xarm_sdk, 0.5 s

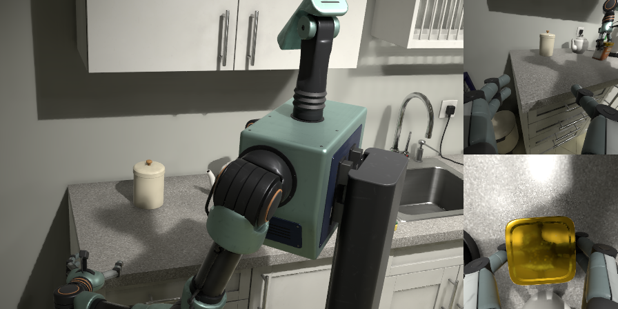R 349 -576 83, -22 19 -96, 65 76 0, 67, tips 0 -42 145, 12 42 146, -12 42 146. L 563 36 86, 38 -91 -17, -92 -39 0, 98, tips 0 58 145, 12 -57 147, -12 -57 147. Camera -265 1072 950, 38 -84 -38, -90 -43 7
right.set_servo_cartesian([348.6, -576.3, 82.8, 179.9, -16.5, 139.7])
right.set_gripper_position(452)
right.move_thumb(0.0, -42.3, 144.6)
right.move_index(11.5, 41.9, 146.4)
right.move_middle(-11.5, 41.9, 146.4)
left.set_servo_cartesian([563.3, 36.3, 85.8, -179.7, -80.0, -67.4])
left.set_gripper_position(658)
left.move_thumb(0.0, 57.8, 145.3)
left.move_index(11.5, -56.7, 146.9)
left.move_middle(-11.5, -57.1, 146.8)

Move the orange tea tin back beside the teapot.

right.set_servo_cartesian([348.3, -576.4, 81.4, 180.1, -16.6, 139.6])
right.set_gripper_position(503)
right.move_thumb(0.0, -46.9, 144.5)
right.move_index(11.5, 46.1, 146.4)
right.move_middle(-11.5, 46.1, 146.3)
left.set_servo_cartesian([563.0, 35.9, 85.9, -179.8, -80.0, -67.3])
left.set_gripper_position(660)
left.move_thumb(0.0, 58.0, 145.3)
left.move_index(11.5, -56.5, 146.7)
left.move_middle(-11.5, -57.5, 146.7)
